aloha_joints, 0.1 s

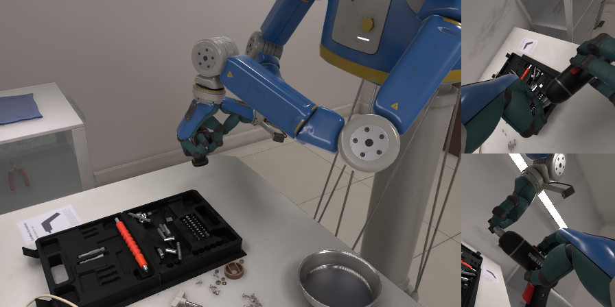R joints 10 39 -70 116 -75 -82 99, 457 -120 179, 84 -11 -53, 52 -8 85, 38, tips 16 19 124, 21 72 125, 4 72 125. L joints 35 13 -39 101 26 -106 46, 473 -5 171, -42 5 -91, -90 12 42, 0, tips 18 -38 106, 19 -53 108, 7 -44 63. Torso joints 697. Base. Camera 758 751 620, -35 -80 -48, -91 40 0
[0.610, 0.227, -0.684, 1.757, 0.462, -1.856, 0.806, 0.00, 0.018, -0.038, 0.106, 0.019, -0.053, 0.108, 0.007, -0.044, 0.063, 0.170, 0.675, -1.228, 2.027, -1.311, -1.435, 1.727, 0.40, 0.016, 0.019, 0.124, 0.021, 0.072, 0.125, 0.004, 0.072, 0.125, 0.697, 0.000, 0.000, 0.000]

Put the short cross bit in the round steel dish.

[0.606, 0.235, -0.680, 1.760, 0.464, -1.855, 0.802, 0.00, 0.019, -0.050, 0.099, 0.022, -0.042, 0.100, 0.007, -0.045, 0.063, 0.169, 0.678, -1.228, 2.029, -1.312, -1.436, 1.724, 0.24, 0.016, 0.048, 0.116, 0.020, 0.054, 0.120, 0.004, 0.063, 0.122, 0.697, 0.000, 0.000, 0.000]
